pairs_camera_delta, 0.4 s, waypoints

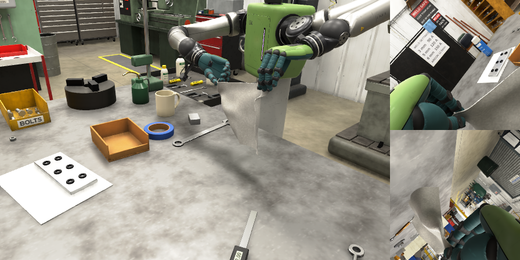R 76 -151 966, 5 52 -85, 92 30 24, 0, tips 16 39 126, 21 54 126, 3 49 127, -12 47 122, -27 49 109. L 180 -113 778, -42 90 13, 87 35 36, 0, tips 16 -40 126, 22 -54 127, 4 -51 126, -13 -47 121, -28 -49 110. Camera 1398, 1 -90 -43

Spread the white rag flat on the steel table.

R: position x=+0 y=+0 z=+0 rotation rx=+0.3 ry=+0.6 rz=-0.4 thumb thumb_x=+0 thumb_y=+16 thumb_z=-6 index index_x=-1 index_y=-9 index_z=-3 middle middle_x=+1 middle_y=-5 middle_z=-2 ring ring_x=+0 ring_y=+0 ring_z=+0 little little_x=+0 little_y=+1 little_z=+0 | L: position x=+0 y=+0 z=+1 rotation rx=+0.0 ry=+0.5 rz=-0.1 thumb thumb_x=+0 thumb_y=-16 thumb_z=-6 index index_x=-2 index_y=+11 index_z=-4 middle middle_x=+1 middle_y=+4 middle_z=-3 ring ring_x=+0 ring_y=+0 ring_z=+0 little little_x=+0 little_y=+0 little_z=+0
